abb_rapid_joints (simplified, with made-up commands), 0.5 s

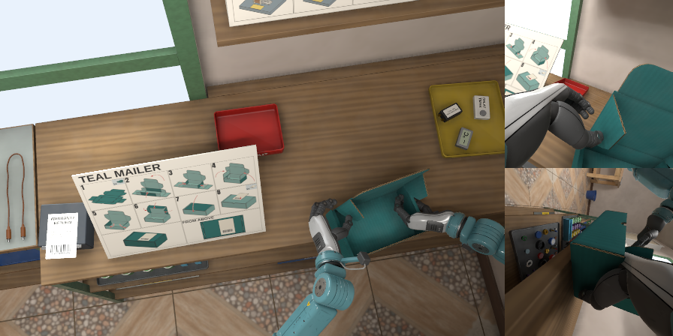R joints 52 40 -59 99 58 -23 -70, 606 -89 829, 83 14 -54, -12 99 8, 4, tips 16 39 123, 19 57 124, 5 58 124. L joints 35 22 -28 125 4 -76 97, 578 115 947, 52 -65 -56, -79 -62 -1, 36, tips 15 -22 124, 21 -72 126, 4 -73 125. Torso joints 229. Base. Camera 321 363 2196, 30 -4 -95, -16 -99 0
T_ROB_R: MoveAbsJ [52.2,39.5,-58.7,98.6,58.4,-23.3,-69.7], v10, fine, tool0;
T_ROB_R: g_MoveTo 3.8;
T_ROB_R: Set_thumb [15.6,38.6,123.0];
T_ROB_R: Set_index [18.8,56.7,123.7];
T_ROB_R: Set_middle [4.8,58.2,123.8];
T_ROB_L: MoveAbsJ [35.4,22.0,-28.2,125.3,4.4,-76.3,97.3], v10, fine, tool0;
T_ROB_L: g_MoveTo 35.8;
T_ROB_L: Set_thumb [14.6,-21.9,124.2];
T_ROB_L: Set_index [20.9,-72.5,125.5];
T_ROB_L: Set_middle [4.2,-73.1,125.1];
Set_torso [229.2];
Set_base [0.0,0.0,0.0];

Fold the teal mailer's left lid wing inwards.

T_ROB_R: MoveAbsJ [50.5,39.1,-59.4,97.1,56.9,-19.5,-71.9], v30, fine, tool0;
T_ROB_R: g_MoveTo 0.0;
T_ROB_R: Set_thumb [19.5,66.4,108.5];
T_ROB_R: Set_index [20.1,40.4,116.6];
T_ROB_R: Set_middle [4.2,51.7,120.0];
T_ROB_L: MoveAbsJ [44.1,24.5,-29.0,115.8,22.5,-71.9,84.6], v80, fine, tool0;
T_ROB_L: g_MoveTo 0.0;
T_ROB_L: Set_thumb [17.9,-55.4,113.1];
T_ROB_L: Set_index [20.0,-49.0,118.8];
T_ROB_L: Set_middle [4.3,-60.9,121.4];
Set_torso [228.3];
Set_base [-0.1,0.0,0.0];
